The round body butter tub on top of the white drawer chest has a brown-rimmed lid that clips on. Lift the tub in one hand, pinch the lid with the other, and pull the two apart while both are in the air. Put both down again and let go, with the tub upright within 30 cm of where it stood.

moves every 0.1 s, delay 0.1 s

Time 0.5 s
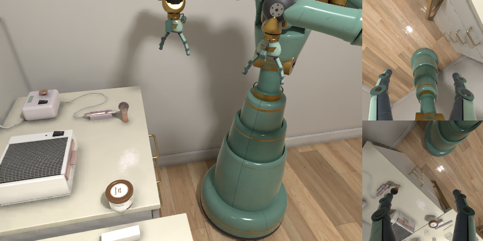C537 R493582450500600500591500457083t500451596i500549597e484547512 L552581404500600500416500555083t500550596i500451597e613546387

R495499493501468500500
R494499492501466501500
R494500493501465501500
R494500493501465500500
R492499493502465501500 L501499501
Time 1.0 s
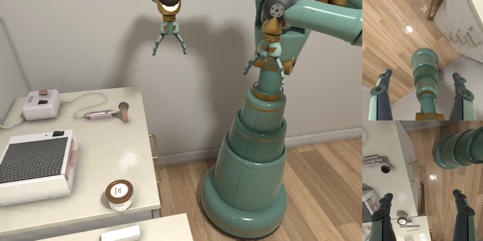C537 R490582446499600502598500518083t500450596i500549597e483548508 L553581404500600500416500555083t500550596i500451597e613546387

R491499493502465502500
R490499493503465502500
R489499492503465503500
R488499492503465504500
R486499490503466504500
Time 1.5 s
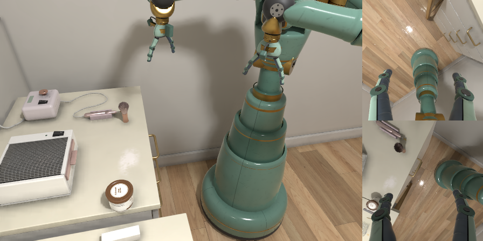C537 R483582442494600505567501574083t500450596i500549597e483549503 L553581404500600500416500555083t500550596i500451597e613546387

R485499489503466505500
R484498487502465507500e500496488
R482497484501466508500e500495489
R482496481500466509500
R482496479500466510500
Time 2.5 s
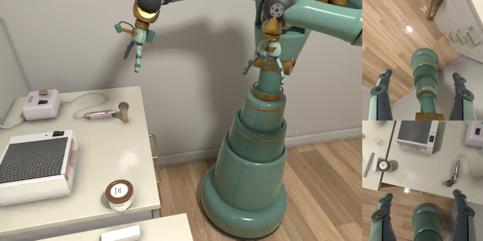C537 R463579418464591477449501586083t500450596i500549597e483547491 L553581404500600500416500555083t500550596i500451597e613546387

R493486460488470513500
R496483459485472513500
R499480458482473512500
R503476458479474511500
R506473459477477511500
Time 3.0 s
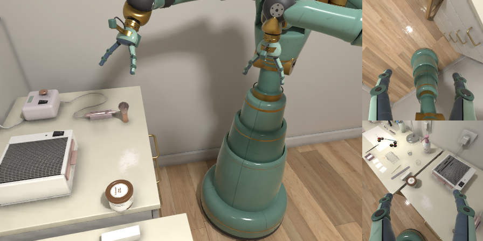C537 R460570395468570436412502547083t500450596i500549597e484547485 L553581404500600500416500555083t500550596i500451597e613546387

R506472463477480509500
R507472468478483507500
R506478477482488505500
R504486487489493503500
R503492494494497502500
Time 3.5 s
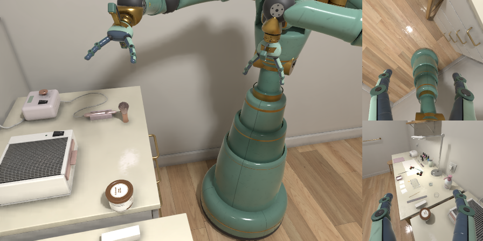C537 R462556377485537408401501517083t500450596i500549597e487550477 L553581404500600500416500555083t500550596i500451597e613546387

hold
R502498500
hold
hold
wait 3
R503498503
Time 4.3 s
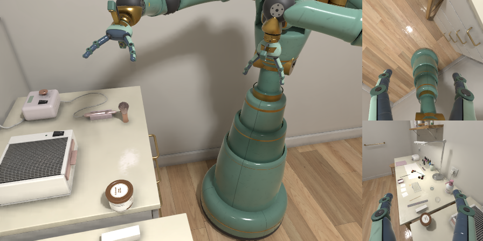C537 R462555375485534407401500515083t500450596i500549597e488550475 L553581404500600500416500555083t500550596i500451597e613546387

R504498503
hold
hold
hold
R502500501 L501501501
R502504501e501504497 L501504501e499507500
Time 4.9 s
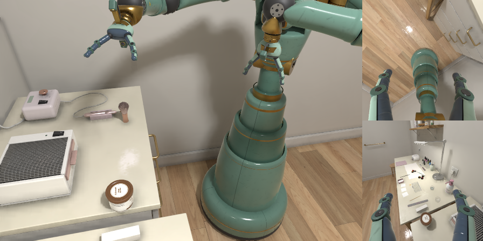C537 R463555376485534407401500515083t500450596i500549597e488550476 L553581404500600500416500555083t500550596i500451597e613546387

R502508501e500509497 L501508500e499513499
R501512501e500515497 L501513500e499516499
R501516501e500519497 L501516501e499519499
R502519501e500521497 L501519501e499522499
R502522501e500523498 L501522501e499524499
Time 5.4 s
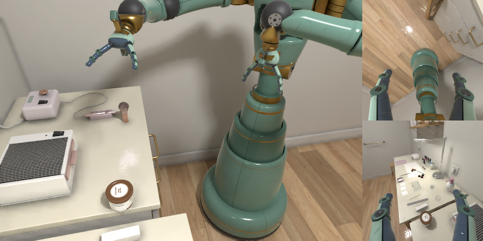C537 R463561376486534407401500515083t500450596i500549597e487556476 L553587403500600500416500555083t500550596i500451597e613553387

R501522501e499522498 L501522501e499523499
R501521501e499522498 L501521500e499523498
R502520501e499523497 L501520500e499524498
R502520501e499523497 L501520501e498524498
R502520501e499522497 L501520501e498523498
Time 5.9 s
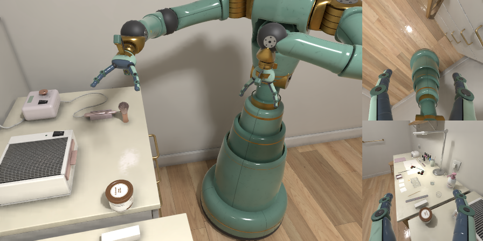C537 R463573376485534407401500515083t500450596i500549597e486568476 L552599403500600500416500555083t500550596i500451597e612566386

R502518501e499521497 L501518501e498521498
R502518501e499521497 L501519501e499521498
R501519501e499521497 L501519501e499522498
R501518501e499520497 L501518501e499522498
R502516501e498519497 L501516500e498520498
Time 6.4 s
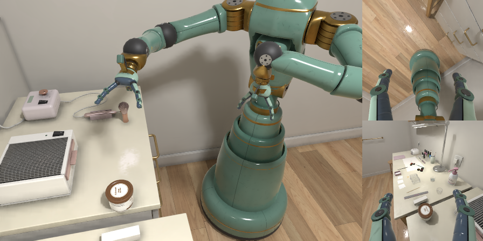C537 R463584376485534407401500515083t500450596i500549597e485580476 L552610403500600500416500555083t500550596i500451597e612578385

R502518501e498521498 L501519500e498521497
R501519501e498523497 L501520501e498523497
R501520501e498524497 L501520501e498524497
R502521501e498524497 L501521501e498525497
R502521501e498524497 L501522500e498525497
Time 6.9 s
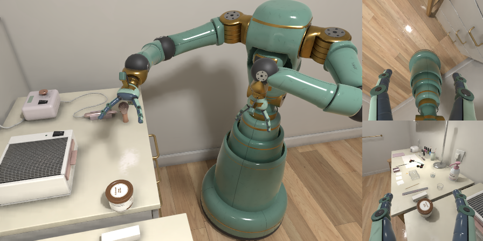C537 R463595376485534407401500515083t500450596i500549597e484592476 L552621403500600500416500555083t500550596i500451597e611590383

R501520501e498524497 L501520500e498524497
R501520501e498524497 L501520501e498524497
R502520501e498523497 L501521501e498524497
R502520501e498523497 L501521501e498524497
R501520501e498523497 L501521500e498524497
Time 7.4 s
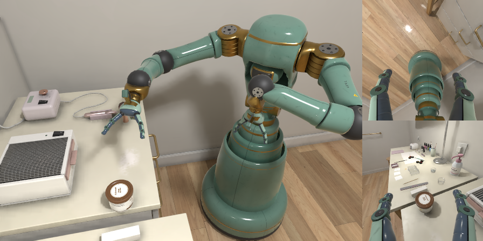C537 R463607376485534407401500515083t500450596i500549597e482605477 L552633403500600500416500555083t500550596i500451597e610603382

R501520501e498523497 L501520500e498524497
R502519501e498523497 L501519501e498523497
R502518501e498522497 L501518501e498522497
R501518501e498522497 L501518501e498522497
R501517501e498522497 L501518501e498522497
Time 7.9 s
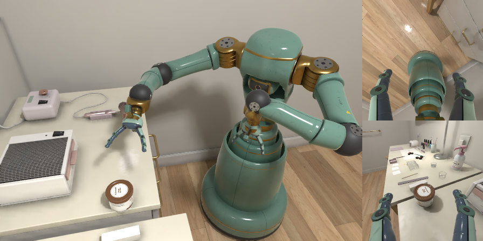C537 R463618376485534407401500515083t500450596i500549597e481617477 L553644403500600500416500555083t500550596i500451597e609615380

R502517501e498521497 L501517500e497522497
R502517501e498521497 L501518500e498522497
R501516501e498521497 L501517501e497521497
R501515501e498521497 L501515501e497520496
R501512501e497520496 L501513501e496520496
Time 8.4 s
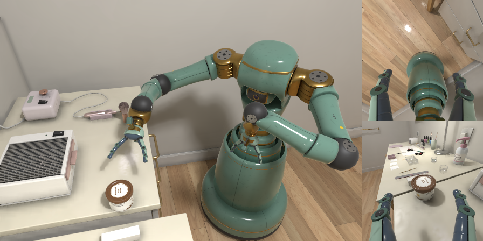C537 R463628376485534407401500515083t500450596i500549597e479629477 L553654403500600500416500555083t500550596i500451597e608627378

R501508501e498516496 L501509501e497516497
R502503501e500509497 L501504501e498509498
Re501504498
hold
hold
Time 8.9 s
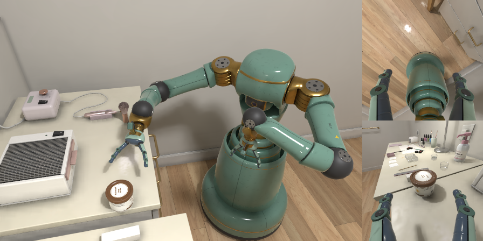C537 R463632376485534407401500516083t500450596i500549597e478635476 L553658404500600500416500555083t500550596i500451597e607633377

hold
hold
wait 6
R501502498
R501507495500501500500
R500513490500503500500
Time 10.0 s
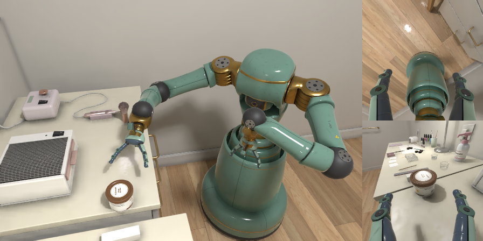C537 R463633375485534407401500515083t500450596i500549597e478636476 L553659404500600500416500555083t500550596i500451597e607633377

R500518485500504500500
R499519481500504500500
R498518479499504500500
R497513478
R497508478500501500500
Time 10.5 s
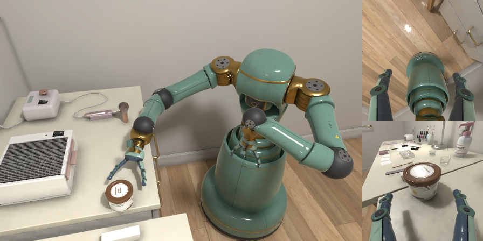C537 R462642367480534408402500522083t500450596i500549597e482640467 L553659404500600500416500555083t500550596i500451597e607633377

R497504480
R497502484
R498500490
R500500495
hold
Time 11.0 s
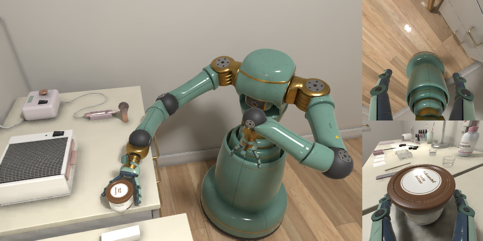C537 R459645357479534408403500523083t500450596i500549597e486638457 L553659404500600500416500555083t500550596i500451597e607633377

hold
R501499501
hold
hold
hold
Rt500505500i500495500 L500499498499501501500
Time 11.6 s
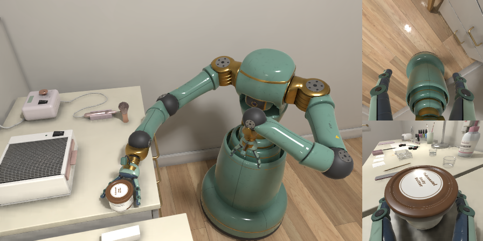C537 R459645356479534408403500523083t500450596i500549597e487638456 L553659404500600500416500555083t500550596i500451597e607633377

L498498495498503501500e502493498
Rt500505500i500496500 L497496490497506502500e504487497
Rt500504500i500496500 L495494486496508504500e506484497
Rt500503500i500496500 L492492481495511506500e508483497
Rt500503500i500496500 L490490477494514507500
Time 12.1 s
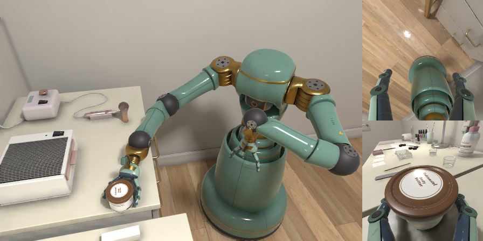C537 R459645356479534408403500523074t500458597i500542597e487638456 L550657398495600495423499563083t500550596i500451597e608629376

Rt500503500i500496500 L488488474492517508500
Ri500496500 L486487473492518509500
Rt500502500i500496500 L485486474492519509500
Rt500503500i500496500 L484485476493519510500
Ri500496500 L483484479494519511500
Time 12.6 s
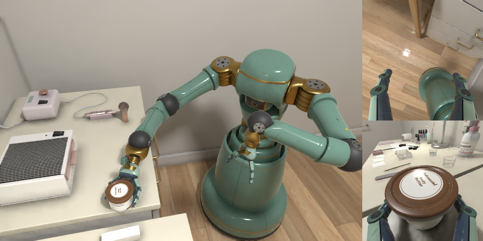C537 R459645356479534408403500523064t500462597i500536597e487638456 L542650384477596486447499585083t500550596i500451597e612624375

Rt500500499i500496500 L483483481494519511500
Rt500497500i500496500 L483482483495519512500
Rt500503500i500494500 L483482486496519512500
Rt500513500i500482498 L483482488497519512500
Rt500523498i500470493 L484481490498519512500
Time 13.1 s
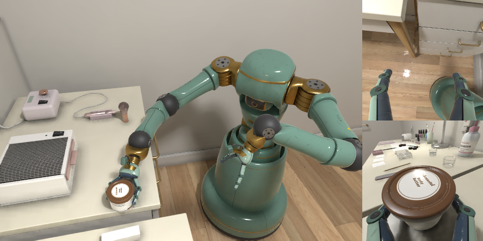C537 R459645356479534408403500523058t500463597i500532597e487638456 L532641374452587491481499598083t500550596i500451597e613623375

R501495502t500527496i500463488 L486480493499519512500
R502490503 L487479495500519513500
R504482506500499500500t500528494i500460485 L489478497501519513500
R507477508500497500500 L491478498501519512500
R514476513500492501500 L493478500502519512500
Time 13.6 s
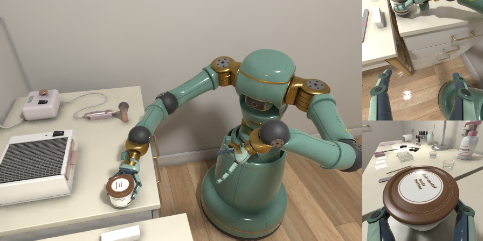C537 R460640357480534408402500522053t500467596i500531597e486637457 L524630371433574512517499599083t500550596i500451597e610624375

R523478518500485501500 L495477501503519512500
R533483523500477500500 L497476502504518512500
R541488527500472500500 L499477503504518511500
R545490529500469500500 L498479505504517510500
R547491530500467500500 L497481507505515509500
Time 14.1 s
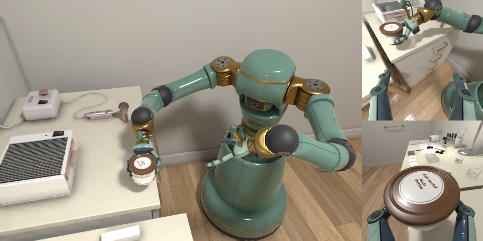C537 R477631368515534407401500484053t500467596i500532597e481635467 L522617372429557541550500587083t500550596i500451597e604624376

R547491530500467500500 L496484508504512506500
R546491529500468500500 L495488508503509504500
R542492526500471499500 L495492508502505503500
R536494521500475499500 L495496508501503502500
R525495514500482500500 L496498506
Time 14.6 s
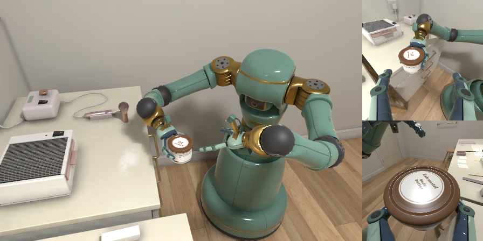C537 R501628383563534430425500433053t500467596i500532597e480638471 L519611376432547557564500577083t500550596i500451597e597622377

R515497509500490500500 L497499504
R508498505500495500500
hold
hold
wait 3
L502498502
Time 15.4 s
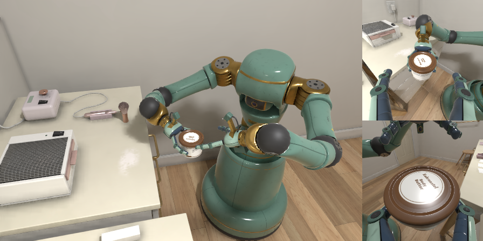C537 R507627386572534440436500423053t500467596i500532597e481638470 L517611377433547557565500576083t500550596i500451597e595622378

R500499500
L502499501
hold
hold
L499501503
L496504505
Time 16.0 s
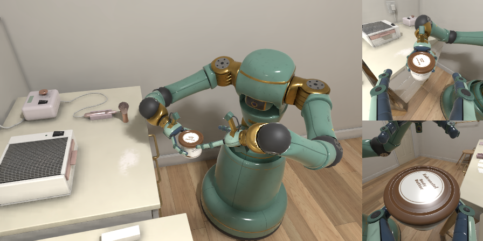C537 R507627386572534440436500423053t500467596i500532597e481638470 L518611377433547557565500576083t500550596i500451597e595622378

L491508509499500499500
L487511512498500498500
L484513514499500498500
L483514514499500498500
L486511513
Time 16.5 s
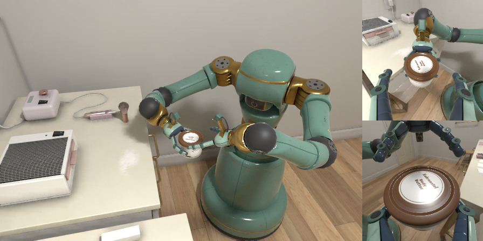C537 R507627386572534439436500423053t500467596i500532597e481638470 L512616382434549556565500576083t500550596i500451597e592624379

L489507510
L493504507
L497502504
hold
L501500502
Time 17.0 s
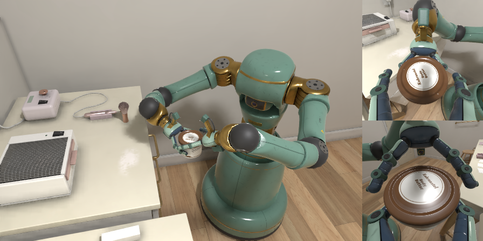C537 R507627386572534439436500423053t500467596i500532597e481638470 L506620386434550556565499576083t500550596i500451597e588626380

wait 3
Lt500495500i500505500
hold
Lt500495500i500505500
Lt500496500i500504500
Lt500496500i500504500
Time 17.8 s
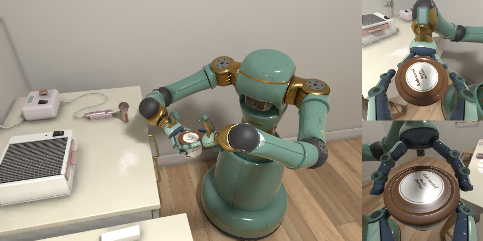C537 R507627386572534439436500423053t500467596i500532597e481638470 L506620387434550556565499576075t500543597i500457597e588626380

Li500504500
Rt500526495i500461485 Lt500497500i500504500
Li500501500
Li500499500
Lt500492501i500516501
Lt500480500i500532497
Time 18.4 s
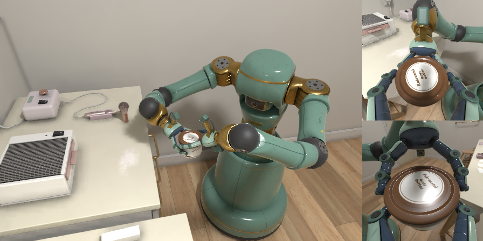C537 R506627386572534439436500423053t500467596i500532597e481638470 L506620387434550556565499576070t500540597i500459597e588626380

Lt500472498i500543491
Lt500472497i500541491
Lt500471496i500542490
L501498501
R501500501 L501497501
R501502501 L501495501
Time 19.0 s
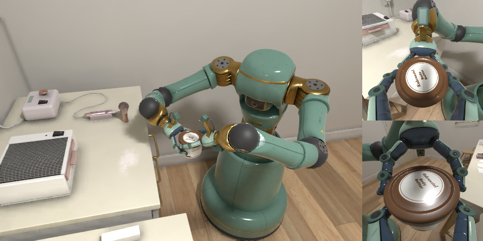C537 R507627386572534439436500423053t500467596i500532597e481638470 L506620387434550556565499576065t500538597i500462597e588626380

R502504501 L501492501
R502504500 L501491501
R502502500 L501494500
hold
R501500501 L502498501
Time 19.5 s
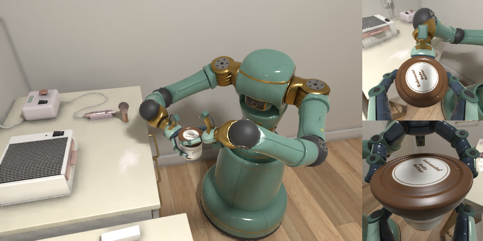C537 R507629386572534440436500423053t500467596i500532597e481639470 L506617386434550556565499576065t500538597i500462597e588624380

hold
hold
hold
R498498503 L505499497
R495498505 L510498493500499500500
R490499508500501500500 L518497486
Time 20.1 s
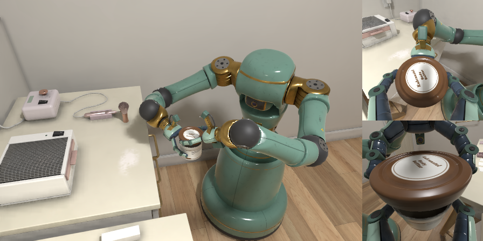C537 R506629386572534439436500423053t500467596i500532597e481639470 L506617386434550556565499576065t500538597i500462597e588624380

R485500510500503500500 L523498479500497500500
R478501507500508500500 L519504472500491500500
R473502501500513500500 L512510468500485500500
R468503492500520500500 L500518465500478500500
R465505484500526500500 L490525464500472500500
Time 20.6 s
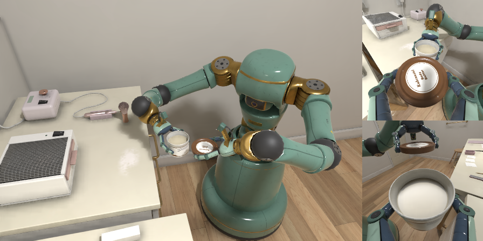C537 R496630389565534432427500431053t500467596i500532597e479639476 L515619373427550547554499584065t500538597i500462597e597626377

R464506479500529500500 L484528464500469499500
R464505478499531501500 L482529464499468499500
R464506478500532501500 L481529465499468500500
R464506477500531500500 L482528466499469500500
R466506477499529500500 L483526471500473500500
